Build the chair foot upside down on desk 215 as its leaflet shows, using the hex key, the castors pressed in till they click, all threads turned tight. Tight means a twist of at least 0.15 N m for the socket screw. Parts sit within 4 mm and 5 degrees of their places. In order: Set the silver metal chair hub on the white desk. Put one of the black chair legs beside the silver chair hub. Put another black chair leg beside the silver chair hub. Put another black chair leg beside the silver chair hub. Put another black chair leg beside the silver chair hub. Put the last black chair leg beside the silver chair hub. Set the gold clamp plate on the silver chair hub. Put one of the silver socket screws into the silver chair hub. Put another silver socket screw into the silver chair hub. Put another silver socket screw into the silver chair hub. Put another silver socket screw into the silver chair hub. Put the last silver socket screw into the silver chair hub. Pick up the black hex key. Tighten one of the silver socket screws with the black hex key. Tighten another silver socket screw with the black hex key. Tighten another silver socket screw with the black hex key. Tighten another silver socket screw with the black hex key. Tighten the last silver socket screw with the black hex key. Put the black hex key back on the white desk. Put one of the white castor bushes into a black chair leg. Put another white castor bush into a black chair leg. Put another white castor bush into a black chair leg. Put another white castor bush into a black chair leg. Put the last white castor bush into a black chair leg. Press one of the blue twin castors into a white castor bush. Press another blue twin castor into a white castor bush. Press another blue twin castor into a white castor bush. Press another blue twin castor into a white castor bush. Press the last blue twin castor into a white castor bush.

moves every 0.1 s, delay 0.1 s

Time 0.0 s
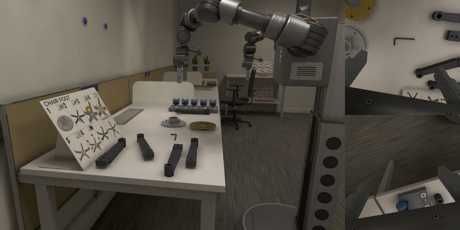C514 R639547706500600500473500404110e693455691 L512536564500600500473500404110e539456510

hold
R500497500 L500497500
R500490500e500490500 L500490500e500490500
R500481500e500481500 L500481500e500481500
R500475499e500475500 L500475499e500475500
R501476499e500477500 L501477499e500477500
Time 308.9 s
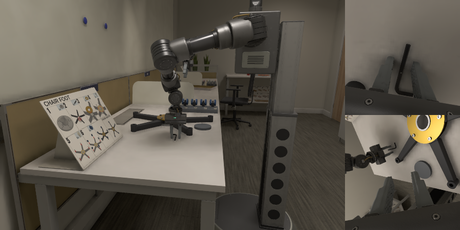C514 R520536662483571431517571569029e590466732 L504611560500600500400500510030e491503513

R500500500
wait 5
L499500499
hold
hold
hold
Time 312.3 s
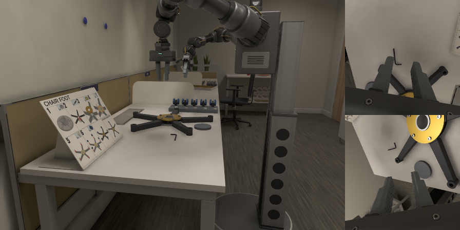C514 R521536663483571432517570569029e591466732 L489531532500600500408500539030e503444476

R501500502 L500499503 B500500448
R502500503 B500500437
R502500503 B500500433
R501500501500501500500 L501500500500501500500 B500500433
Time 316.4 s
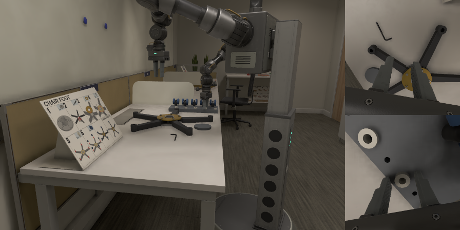C514 R564603713500600501553499585038e607492727 L482531573500600500425500566030e478444516

hold
hold
hold
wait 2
R500485500
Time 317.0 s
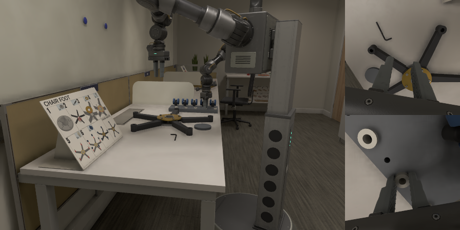C514 R564604713500600501553499585021e607493727 L482531573500600500425500566030e478444516

R498472500
R488469498498501502500
R475478496496502502500
R456487494494503504500
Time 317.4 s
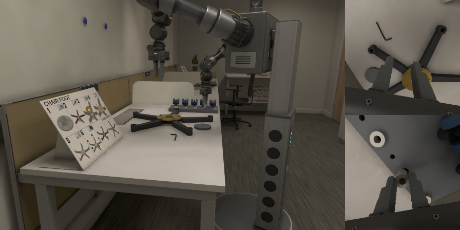C514 R562595712499600499554501584021e608488728 L483531573500600500425500566030e478444516

R438491493492503505500
R428495491491503507500
R426496490491504507500e455505479
R428496490491504507500e455507476
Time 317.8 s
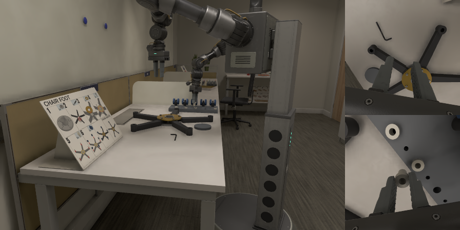C514 R539592710492599489556514581021e597488724 L482531573500600500425500566030e478444516

R429496490491504507500
R440497492493503506500
R452497494494502505500
R473499497
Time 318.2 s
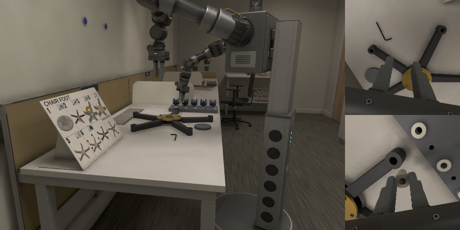C514 R514590706484596479559527577021e581492714 L482531573500600500425500566030e478443516

hold
hold
R501499500
hold
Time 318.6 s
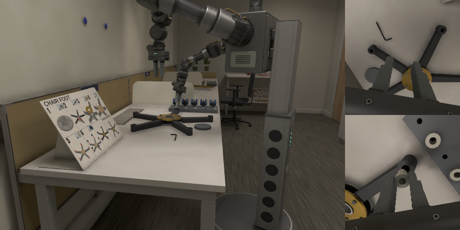C514 R509590706482596477558529576021e576493711 L482531573500600500425500566030e478443516

R500504499
R500512498500501501500
R500515497
R500511499
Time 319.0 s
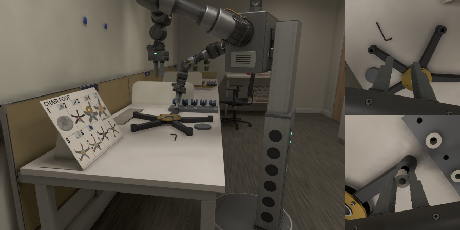C514 R509593705481596477559530575021e576494710 L482531573500600500425500566030e478443516

R501505501
R502502503501500500500
R502502502
R501502501502500499500
